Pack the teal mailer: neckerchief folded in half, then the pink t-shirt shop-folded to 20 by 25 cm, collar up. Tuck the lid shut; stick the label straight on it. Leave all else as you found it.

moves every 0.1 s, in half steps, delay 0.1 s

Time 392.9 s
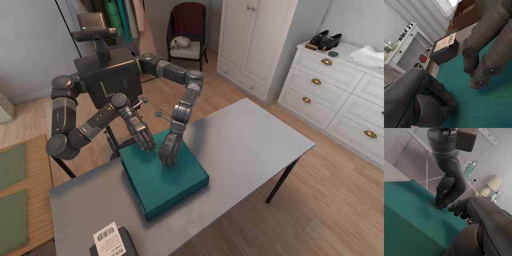C545 R448662383525591466555458428096t516486622i521605624m504606625r487606622l472604602e361653374 L470667361494599487544514588000t513456623i522448626m504449626r487449622l472448610e502630463

Lt502492496
Rt500508502 Lt502497499i499504499m500502500
Rt500506501 Lt502493498i499506498m500503499
Rt500504501
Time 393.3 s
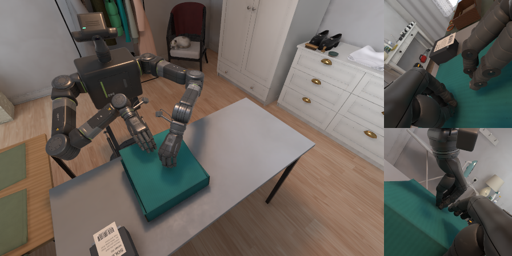C545 R448662383525591466555458428096t515488622i521605624m504606625r487606622l472604602e361653374 L470667361494599487544514589000t514456623i522449626m504449626r487449622l472448610e502630463

Rt500502501 Lt502492497i499507497
Rt500499500 Lm500503498
Rt499498499
Rt499498499
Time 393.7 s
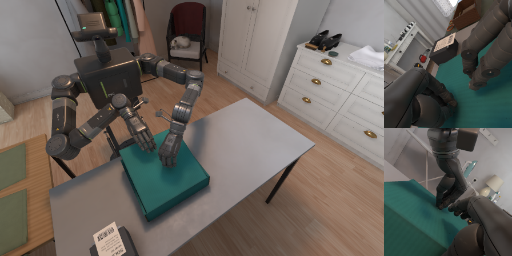C545 R448662383525591466555458428096t515485621i521605624m504606625r487606622l472604602e361653374 L470667361494599487544514588000t514455623i522449626m504450625r487449622l472448610e502631463

hold
hold
hold
hold
